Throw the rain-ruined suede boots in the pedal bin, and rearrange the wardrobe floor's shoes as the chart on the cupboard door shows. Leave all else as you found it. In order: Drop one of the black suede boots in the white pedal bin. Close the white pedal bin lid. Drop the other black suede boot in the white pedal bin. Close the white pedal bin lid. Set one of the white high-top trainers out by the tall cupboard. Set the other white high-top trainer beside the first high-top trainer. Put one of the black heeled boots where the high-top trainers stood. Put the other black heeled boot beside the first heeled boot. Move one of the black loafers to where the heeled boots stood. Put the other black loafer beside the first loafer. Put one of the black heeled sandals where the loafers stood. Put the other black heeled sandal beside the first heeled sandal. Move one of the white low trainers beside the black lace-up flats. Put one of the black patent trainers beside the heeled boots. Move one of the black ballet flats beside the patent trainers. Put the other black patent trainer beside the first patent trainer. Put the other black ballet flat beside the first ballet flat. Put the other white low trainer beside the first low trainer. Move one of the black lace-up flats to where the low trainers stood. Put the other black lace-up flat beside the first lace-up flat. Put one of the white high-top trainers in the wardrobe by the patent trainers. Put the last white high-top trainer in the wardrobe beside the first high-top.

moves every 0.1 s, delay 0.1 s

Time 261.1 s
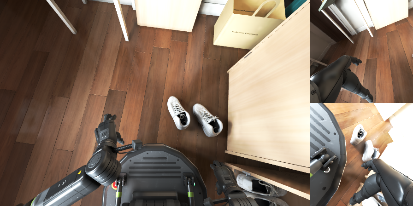C577 R573675200513593466499534594096t515488623i521604625m504606625r487606622l472602604e572570137 L461646255502600504541503409096t515512623i524394624m507393625r490460566l478461559e403605185 E500546

B485491438
B484490432
B483489427
B482489424
B481489421
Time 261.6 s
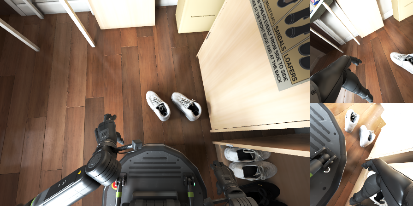C577 R573675200513593466498534594096t515488623i521604625m504606625r487606622l472602604e572570138 L461646255502600504541503409096t515512623i524394624m507393625r490460566l478461559e402605185 E500546

B480488417
B480488416
B480488416
B480488417
B480488418
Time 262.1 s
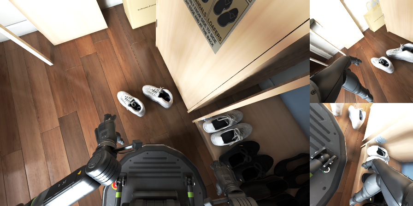C577 R573675200513593467498534594096t515488623i521604625m504606625r487606622l472602604e572570138 L461646255502600504541503409096t515512623i524394624m507393625r490460566l478461559e402605184 E500546

B481489421
B481489423
B483490428
B484490433
B486491438
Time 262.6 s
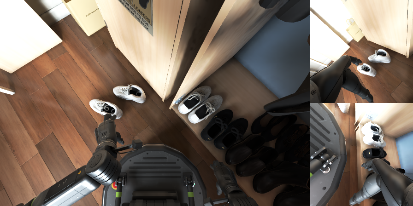C577 R573675200513593467498534594096t515488623i521604625m504606625r487606622l472602604e572570138 L460646255502600504541503409096t515512623i524394624m507393625r490460566l478461559e402605185 E500546

B487492444
B488493451
B490493458
B492494466
B494496475
